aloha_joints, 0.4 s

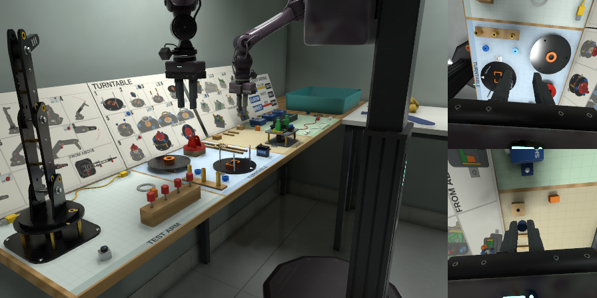R joints 84 35 -115 80 -61 -1 47, 516 -209 93, 1 0 -100, -100 0 -1, 15. L joints 110 74 -124 119 -75 -2 43, 383 333 214, -1 0 -100, 100 0 -1, 34. Torso joints 832. Base. Camera -246 1094 387, 53 -79 -30, -84 -55 -1
[1.927, 1.285, -2.169, 2.069, -1.302, -0.032, 0.746, 0.31, 1.463, 0.603, -2.005, 1.403, -1.058, -0.020, 0.814, 0.13, 0.832, 0.000, 0.000, 0.000]

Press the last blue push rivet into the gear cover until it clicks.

[1.929, 1.285, -2.168, 2.069, -1.304, -0.030, 0.747, 0.31, 1.525, 0.697, -1.976, 1.762, -1.146, -0.124, 1.043, 0.00, 0.831, 0.000, 0.000, 0.000]
